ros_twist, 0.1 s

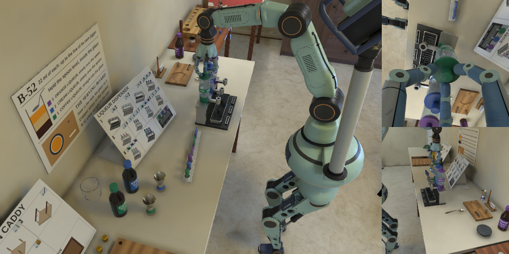R 511 -88 286, 0 4 -100, 97 -26 -1, 32, tips 0 -24 146, 21 12 146, -20 12 146. Base. Camera 242 1126 1094, 20 -71 -68, -96 -27 0

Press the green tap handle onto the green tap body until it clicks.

twist: {linear: {x: 0.000, y: 0.000, z: 0.047}, angular: {x: 0.00, y: 0.00, z: 0.00}}
gripper: {position: 0.033}
thumb: {thumb_x: 0.000, thumb_y: 0.000, thumb_z: 0.000}
index: {index_x: 0.000, index_y: 0.000, index_z: 0.000}
middle: {middle_x: 0.000, middle_y: 0.000, middle_z: 0.000}
cmd_vel: {linear: {x: 0.000, y: 0.000}, angular: {z: 0.00}}
